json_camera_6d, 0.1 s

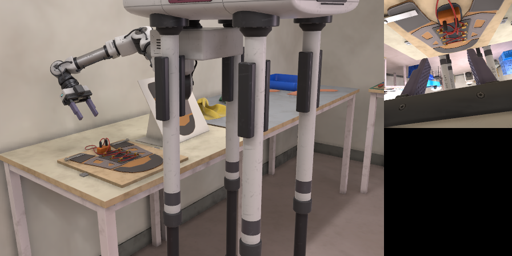R -403 -52 1527, 55 80 -25, 65 -22 73, 60. Base. Camera 516, -2 -96 -27
{"arm": {"position": [-0.403, -0.052, 1.527], "rotation": [-0.532, 0.559, 0.636, 0.646, -0.218, 0.731], "gripper": 0.060}, "base": [0.000, 0.000, 0.000]}

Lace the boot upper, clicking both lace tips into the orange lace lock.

{"arm": {"position": [-0.404, -0.054, 1.527], "rotation": [-0.531, 0.561, 0.636, 0.645, -0.219, 0.732], "gripper": 0.060}, "base": [0.000, 0.000, 0.000]}
